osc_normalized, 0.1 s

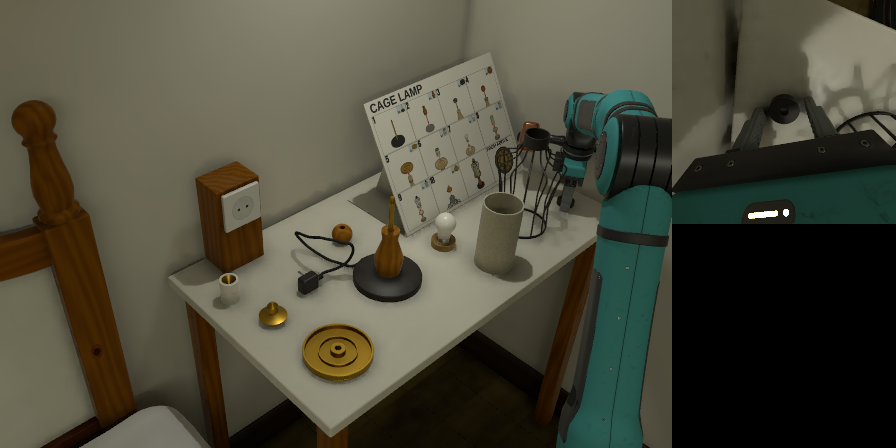R 533 -643 13, 0 0 -100, -50 87 0, 55. Camera -117 668 938, 60 -54 -59, -67 -74 1

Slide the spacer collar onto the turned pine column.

[0.000, 0.000, 0.000, 0.000, 0.000, 0.000, 0.72]
